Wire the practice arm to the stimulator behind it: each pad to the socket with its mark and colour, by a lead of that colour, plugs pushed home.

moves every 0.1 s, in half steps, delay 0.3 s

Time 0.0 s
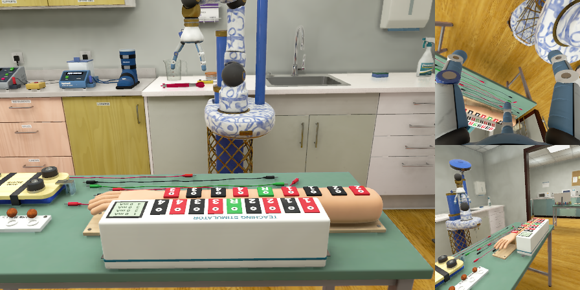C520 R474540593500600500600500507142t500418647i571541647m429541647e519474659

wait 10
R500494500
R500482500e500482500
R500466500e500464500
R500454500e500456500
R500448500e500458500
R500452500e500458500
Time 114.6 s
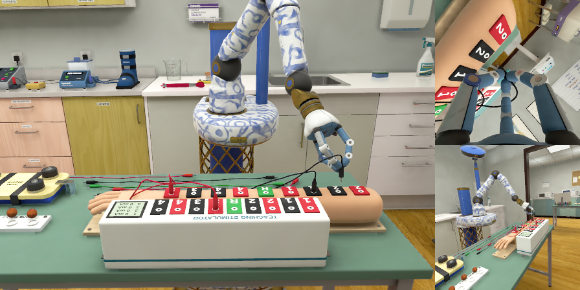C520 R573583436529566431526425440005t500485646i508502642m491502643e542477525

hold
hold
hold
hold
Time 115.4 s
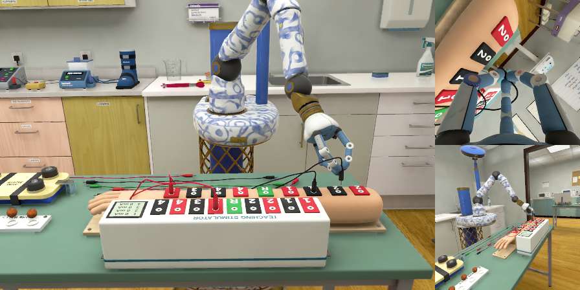C520 R573584436530565430526424440005t500485646i508502642m491502643e543477525

hold
R500500500t500499500
R499506506
R497512512t500498501
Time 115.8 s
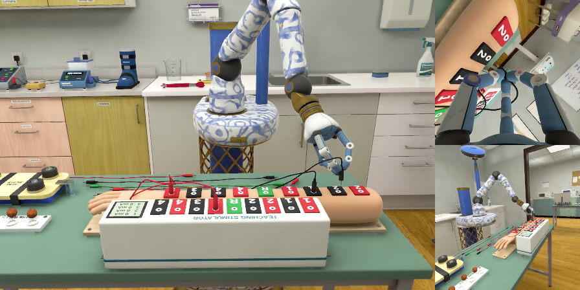C520 R573584436530565430526424440005t500485646i508502642m491502643e543477525

R496516514
R497516512t500500501
R498512504t500502500
R500508496t500503499
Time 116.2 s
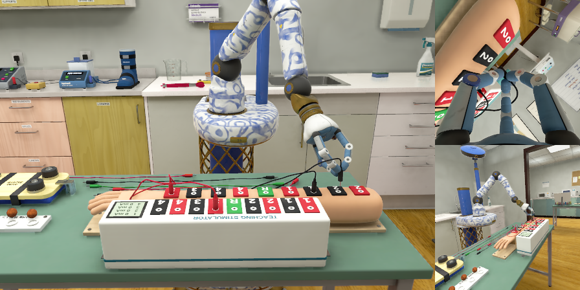C520 R573586438530565430526424440007t500484647i508502642m491501642e544478525

R499508493
R499508493
R502510494
R503510497
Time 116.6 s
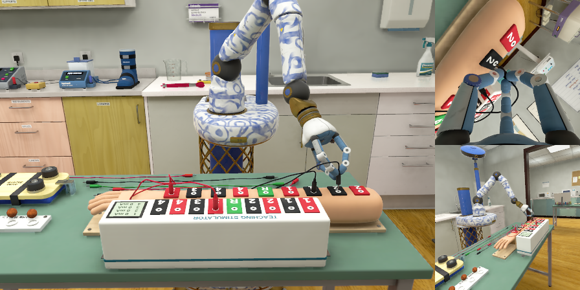C520 R573588438530565430526424440006t500485647i508502642m491502642e545479523

R503506499t500500499
Rt500499499
hold
hold
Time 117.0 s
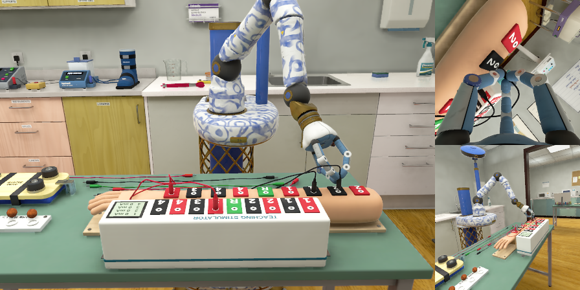C520 R573590437530565430526424440006t500485647i508502642m491502643e545481522

Rt500501500
Rt500502501
hold
R502502501506500502500
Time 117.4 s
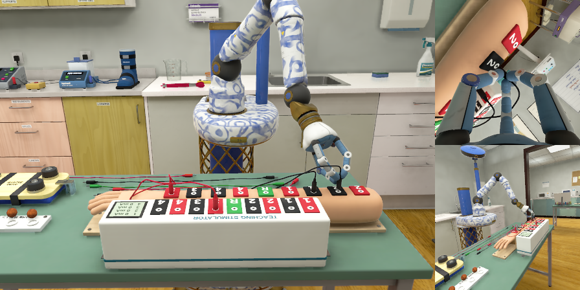C520 R573590437530565430526424440006t500484646i508502642m491502642e545481522

R503506499515500506500t500500499
R502508496527500509500
R502510496539500515500
R500510496542500518500m512496493
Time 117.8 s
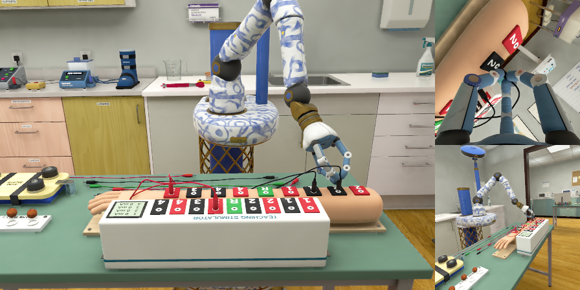C520 R573591437528569434528428436006t500485647i508502642m491503643e544480522

R499512497533500514500
R500512500522500509500
hold
hold
